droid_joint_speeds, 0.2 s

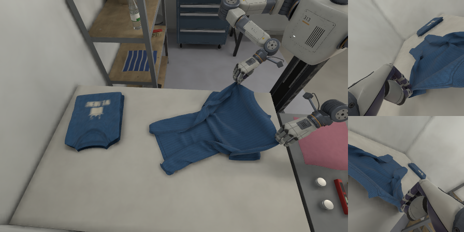R joints 92 23 -104 124 33 -94 109, 502 -23 930, 27 -2 -96, 96 -6 27, 0, tips 15 35 122, 21 46 124, 4 43 123, -12 47 122, -28 49 109. L joints 48 75 -54 116 48 -45 40, 569 325 931, 27 -5 -96, -94 18 -28, 0, tips 16 -32 123, 21 -46 124, 5 -45 125, -12 -47 122, -28 -49 109. Torso joints 652. Base. Camera 1121 407 1641, -24 -48 -84, -88 48 -2

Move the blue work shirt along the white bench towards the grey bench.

[-0.12, -0.08, 0.00, 0.08, 0.02, -0.15, 0.13, 1.00, 0.000, 0.000, 0.000, 0.000, 0.000, 0.000, 0.000, 0.000, 0.000, 0.000, 0.000, 0.000, 0.000, 0.000, 0.000, -0.12, 0.14, -0.04, 0.13, -0.01, 0.02, 0.07, 1.00, 0.000, 0.000, 0.000, 0.000, 0.000, 0.000, 0.000, 0.000, 0.000, 0.000, 0.000, 0.000, 0.000, 0.000, 0.000, -0.001, 0.000, 0.000, 0.00]
